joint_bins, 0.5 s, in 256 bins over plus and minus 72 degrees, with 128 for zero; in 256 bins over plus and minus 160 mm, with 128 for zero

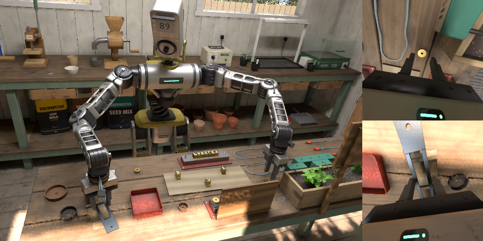R joints 60 40 -49 64 -119 96 -3, 544 -353 870, 0 0 -100, 29 -96 0, 41. L joints 91 52 -108 73 -84 74 110, 516 366 877, 0 0 -100, 100 0 0, 40. Torso joints 412. Base. Camera 1263 -335 1616, -83 29 -48, 28 96 9

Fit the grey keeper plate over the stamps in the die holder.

136 111 120 148 130 141 133 70 128 128 128 128 128 128 128 93 128 128 128 128
